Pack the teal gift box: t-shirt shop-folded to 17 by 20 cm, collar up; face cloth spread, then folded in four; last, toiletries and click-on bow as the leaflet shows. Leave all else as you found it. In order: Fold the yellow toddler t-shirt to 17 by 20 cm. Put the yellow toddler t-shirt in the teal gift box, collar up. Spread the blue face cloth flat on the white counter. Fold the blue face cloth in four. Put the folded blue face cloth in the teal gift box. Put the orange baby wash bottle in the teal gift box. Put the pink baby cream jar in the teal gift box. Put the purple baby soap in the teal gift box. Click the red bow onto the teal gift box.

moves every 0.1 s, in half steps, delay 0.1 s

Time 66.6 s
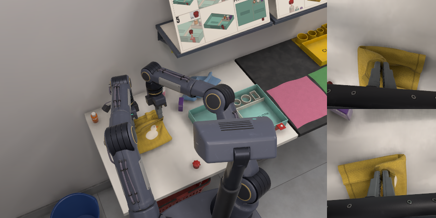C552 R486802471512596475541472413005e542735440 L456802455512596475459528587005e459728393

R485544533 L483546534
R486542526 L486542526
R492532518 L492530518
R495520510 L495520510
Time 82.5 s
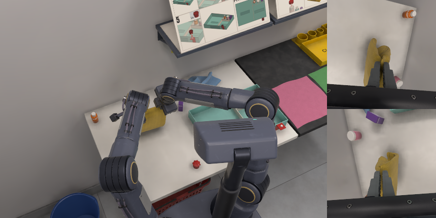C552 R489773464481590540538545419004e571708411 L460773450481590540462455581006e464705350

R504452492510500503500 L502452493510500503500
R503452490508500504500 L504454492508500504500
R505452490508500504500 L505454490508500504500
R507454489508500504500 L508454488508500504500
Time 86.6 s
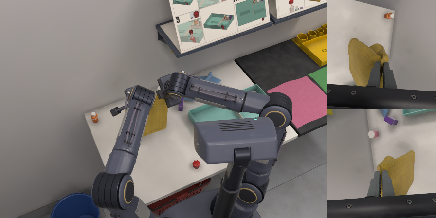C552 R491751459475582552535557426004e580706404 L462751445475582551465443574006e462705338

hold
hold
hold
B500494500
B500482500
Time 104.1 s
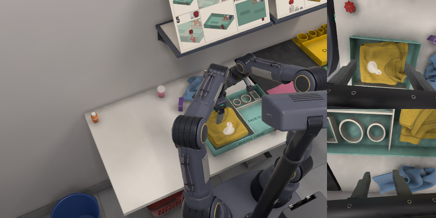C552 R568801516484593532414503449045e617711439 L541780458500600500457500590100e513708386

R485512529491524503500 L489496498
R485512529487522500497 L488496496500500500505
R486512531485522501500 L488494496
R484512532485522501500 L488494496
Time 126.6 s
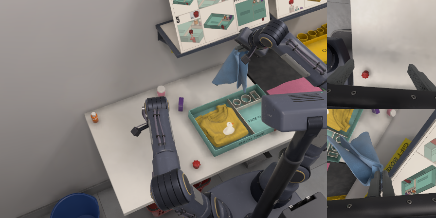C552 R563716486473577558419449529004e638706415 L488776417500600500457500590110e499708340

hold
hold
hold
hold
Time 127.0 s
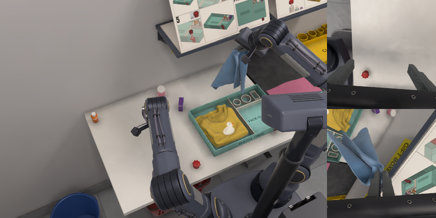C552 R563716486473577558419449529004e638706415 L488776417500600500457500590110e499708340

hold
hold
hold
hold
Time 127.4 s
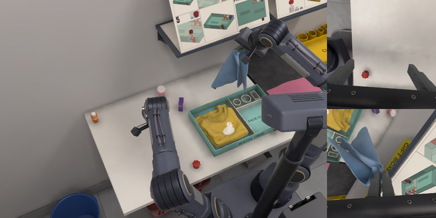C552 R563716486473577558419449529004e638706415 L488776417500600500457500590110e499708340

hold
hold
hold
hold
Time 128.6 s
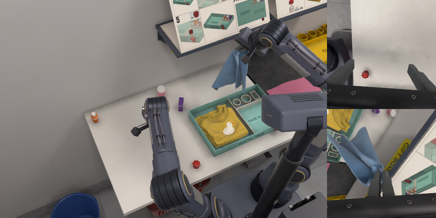C552 R563716486473577558419449529004e638706415 L488776417500600500457500590110e499708340

hold
hold
hold
hold
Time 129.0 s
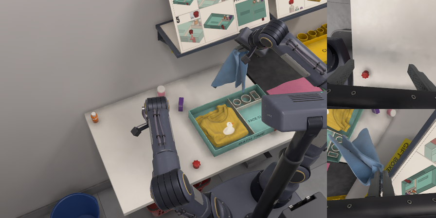C552 R563716486473577558419449529004e638706415 L488776417500600500457500590110e499708340

hold
hold
hold
hold
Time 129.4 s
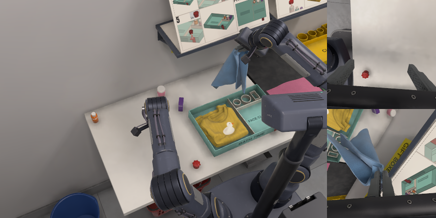C552 R563716486473577558419449529004e638706415 L488776417500600500457500590110e499708340

hold
hold
hold
hold
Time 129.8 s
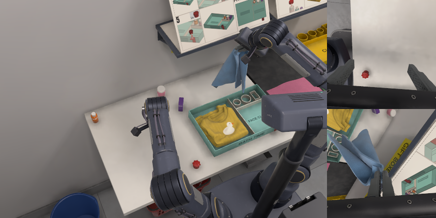C552 R563716486473577558419449529004e638706415 L488776417500600500457500590110e499708340

hold
hold
hold
hold
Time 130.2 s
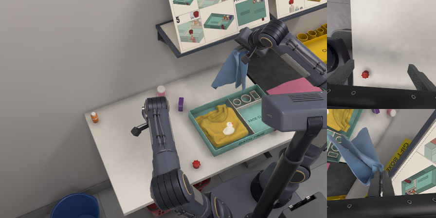C552 R563716486473577558419449529004e638706415 L488776417500600500457500590110e499708340

hold
hold
B500503500
B500513500
B500527500
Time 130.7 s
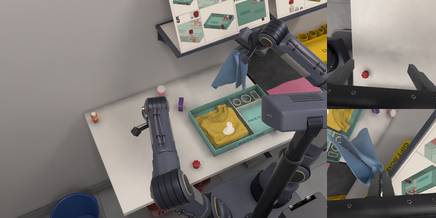C552 R563716486473577558419449529004e637706415 L488776417500600500457500590110e499708340

B500540499
B500550499
R501498497 B500557500
B500559500
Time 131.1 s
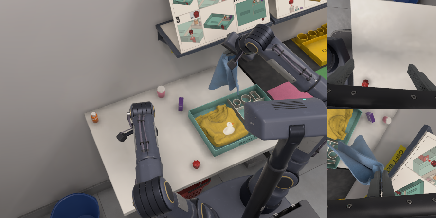C552 R549716479473577558419449529004e623706408 L473776410500600500457500590110e484708333

B500560499
B500556499
B500547500
B500538500
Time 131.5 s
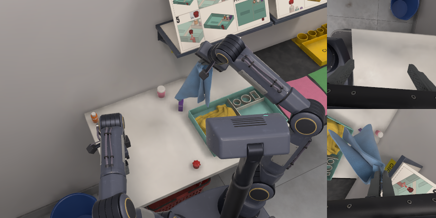C552 R525716468473577558419449529004e601706397 L449776399500600500457500590110e462708322

B500523500
B500510500
hold
hold
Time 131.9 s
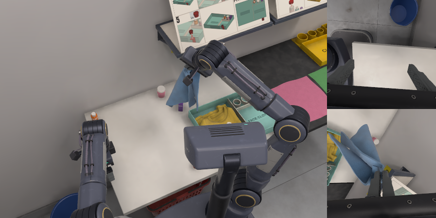C552 R515716463473577558419449530004e590706391 L439776394500600500457500590110e451708318

R499498496501500502500
hold
hold
hold
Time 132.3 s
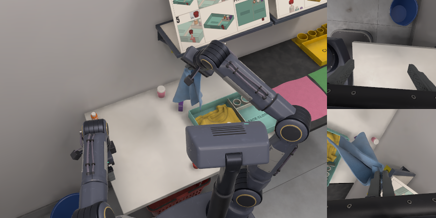C552 R515716463472576558419449529004e591706391 L440776395500600500457500590110e451708318

hold
hold
hold
hold
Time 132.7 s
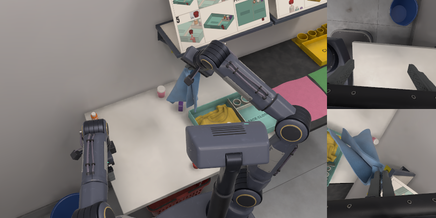C552 R516716463472576558419449529004e591706391 L440776395500600500457500590110e451708318

hold
hold
hold
hold
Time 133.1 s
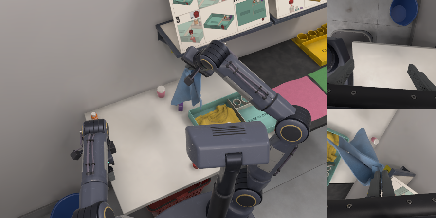C552 R516716463472576558419449529004e591706391 L440776395500600500457500590110e452708318

hold
L515498505509492490494
L528496513516486481489
L532496518519484478500
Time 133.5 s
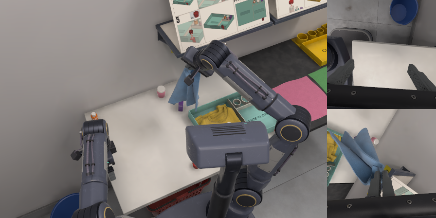C552 R516716463472576558419449529004e591706391 L441776395503600503455499589110e452708317

L535496519519482478484
L539494520519482478500
L539492520519484478494
L540492521519484478500
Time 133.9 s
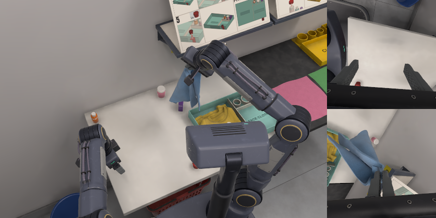C552 R516716463472576558419449529004e591706391 L449775400518597519443495582093e452709312

L541492523519482478494
L543492524519482478500
L546490526521482477495
L548490525521484477500
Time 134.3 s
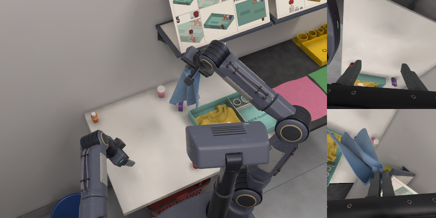C552 R516716463472576558419449529004e591706391 L457774405530589535432494573081e453710308

L548490527521484477494
L547490528519484478500
L549488529519484478495
L551486528522488479500
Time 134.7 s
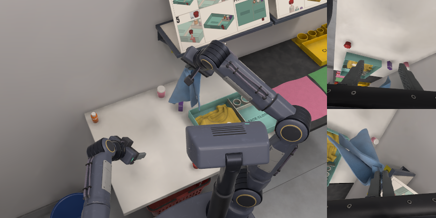C552 R516716463472576558419449529004e591706391 L468772411538576552422496563070e453712304

L552486530525494482495
L552486532525496482500
L556486535525498482495
L559484538525498482500
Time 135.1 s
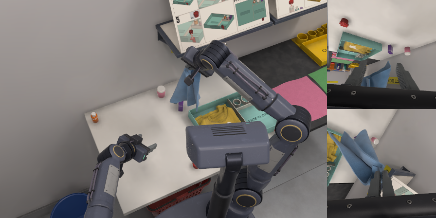C552 R516716463472576558419449529004e591706391 L479769418544560567418497557060e451712304

L560482540525498482495
L550486532520498486500
L541488525517498487500
L536488523515498490500
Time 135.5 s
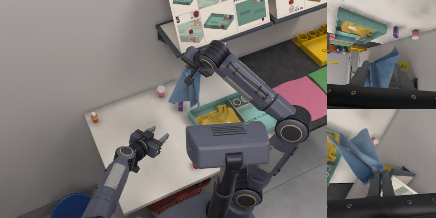C552 R516716463472576558419449529004e591706391 L491766427549541576416498555050e448711311

L539488524514498491495
L541488525515498488500
L542486527517498487500
L544484533519498487495
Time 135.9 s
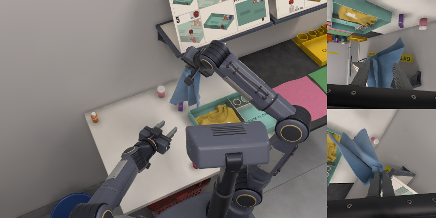C552 R516716463472576558419449529004e591706391 L499764432551529581416499554045e450708320

L555482539522498485500
L553482538520496486500e549484569
L529490521
L508494504
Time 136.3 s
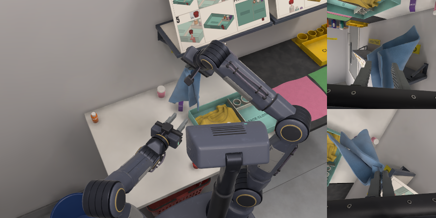C552 R516716463472576558419449529004e591706391 L510761441552512585415500552040e458704334

L497496497502500499500
hold
hold
hold
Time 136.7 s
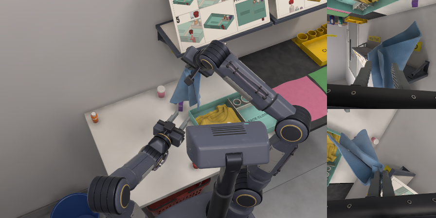C552 R516716463472576558419449529004e591706391 L511760441551510585414500552040e460704335

hold
hold
hold
hold
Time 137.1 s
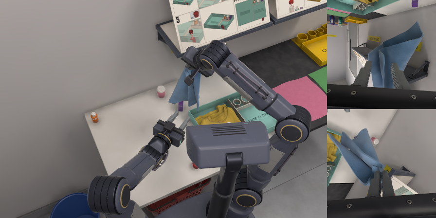C552 R516716463472576558419449529004e591706391 L511760441551510585414500552040e460704335

hold
hold
hold
hold
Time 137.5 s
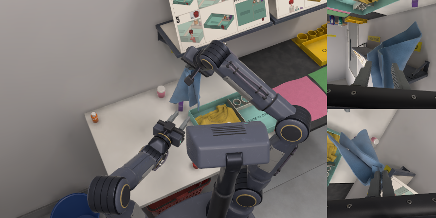C552 R516716463472576558419449529004e591706391 L511760441551510585414500552040e460704335

hold
hold
hold
hold
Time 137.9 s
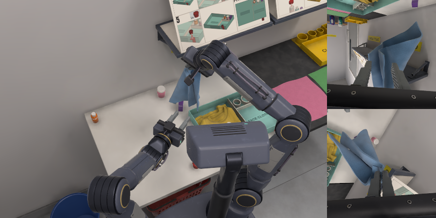C552 R516716463472576558419449529004e591706391 L511760441551510585414500552040e460704335

hold
hold
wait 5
L511498517500500500497
L520498535500500500494
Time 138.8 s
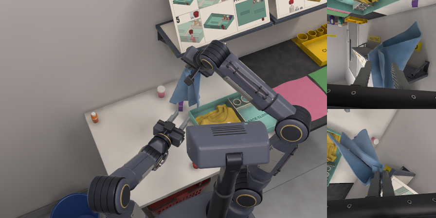C552 R516716463472576558419449529004e591706391 L511760441551510585414500552040e460704335

L524500540e541496540
L520498535e544496533
L520498531e545498528
L517500528e541500525
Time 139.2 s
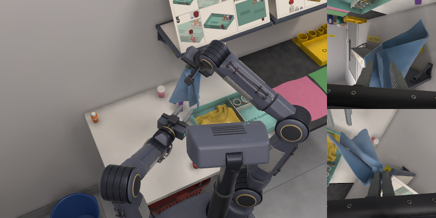C552 R516716463472576558419449529004e591706391 L515760450552510585415500552034e467703343

L516500526e541500523
L515500522e539502520
L516502520e537502518
L515502518e532504516
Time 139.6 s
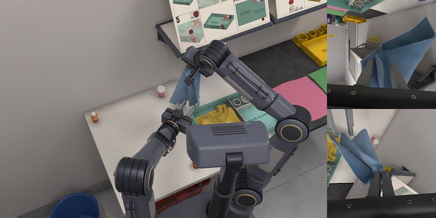C552 R516716463472576558419449529004e591706391 L519760456552510585414500552034e476703348

L510500509
hold
hold
hold
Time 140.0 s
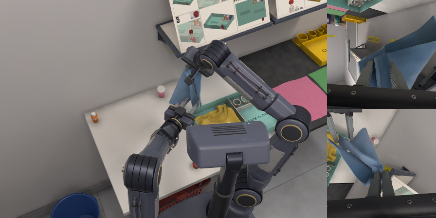C552 R516716463472576558419448529004e591706391 L521761459552510585414500552034e480704350

hold
hold
hold
L499498496
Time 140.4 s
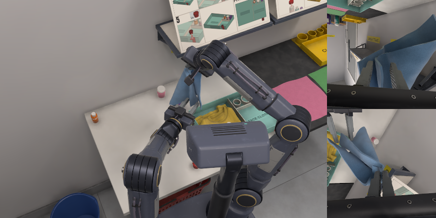C552 R516716463472576558419449529004e591706391 L521761459551510585414500552034e480704350

hold
hold
hold
hold
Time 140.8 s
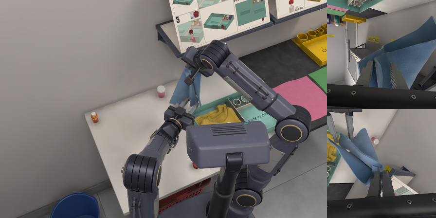C552 R516716463472576558419449529004e591706391 L521761459551510585414500552034e480704350

hold
hold
hold
hold
hold
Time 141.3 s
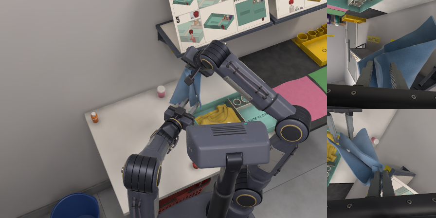C552 R516716463472576558419449529004e591706391 L521761459551510585414500552034e480704350

hold
hold
L501498497500500500466
hold
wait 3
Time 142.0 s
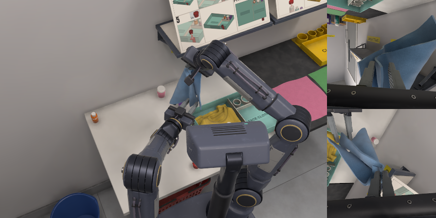C552 R516716463472576558419449529004e591706391 L521761459551510585414500552020e480704350

hold
hold
hold
hold
